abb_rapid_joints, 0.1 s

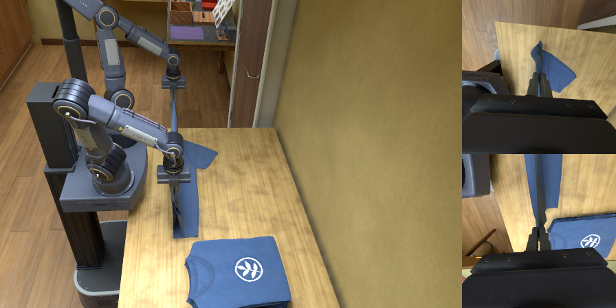R joints 23 -5 11 125 -22 57 -90, 298 -305 260, 0 0 -100, 100 0 0, 3. L joints 24 -5 11 124 -22 58 -91, 298 315 260, 0 0 -100, 100 0 0, 4. Torso joints 580. Base. Camera 309 -1176 1206, 15 74 -65, 99 -13 9
T_ROB_R: MoveAbsJ [22.7,-4.9,11.3,125.2,-22.4,57.5,-89.9], vmax, fine, tool0;
T_ROB_R: g_MoveTo 3.5;
T_ROB_L: MoveAbsJ [24.3,-4.6,11.0,124.2,-22.4,57.8,-91.4], vmax, fine, tool0;
T_ROB_L: g_MoveTo 4.1;
Set_torso [579.8];
Set_base [0.0,0.0,0.0];

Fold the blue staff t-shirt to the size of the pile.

T_ROB_R: MoveAbsJ [22.7,-4.9,11.3,125.1,-22.4,57.5,-89.9], vmax, fine, tool0;
T_ROB_R: g_MoveTo 0.5;
T_ROB_L: MoveAbsJ [24.3,-4.6,11.1,124.2,-22.4,57.8,-91.4], vmax, fine, tool0;
T_ROB_L: g_MoveTo 6.2;
